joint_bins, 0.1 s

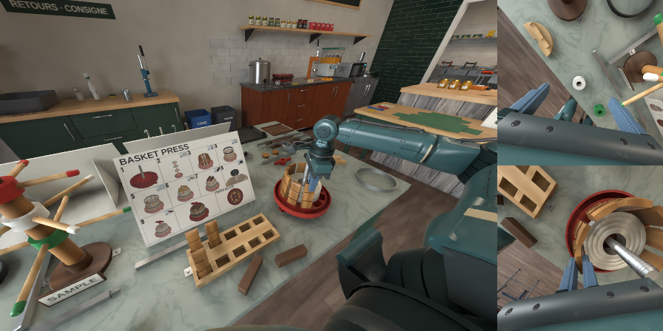R joints 114 88 -114 110 91 -89 -33, 365 -448 150, 0 0 -100, 81 -58 0, 11. L joints 135 86 -117 117 -78 105 -105, 339 399 254, 0 0 -100, 68 -74 0, 110. Torso joints 403. Base. Camera 105 -45 529, 71 -42 -57, -51 -86 0

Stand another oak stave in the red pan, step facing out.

127 128 128 128 127 129 128 0 128 128 128 128 128 128 128 255 128 128 128 128
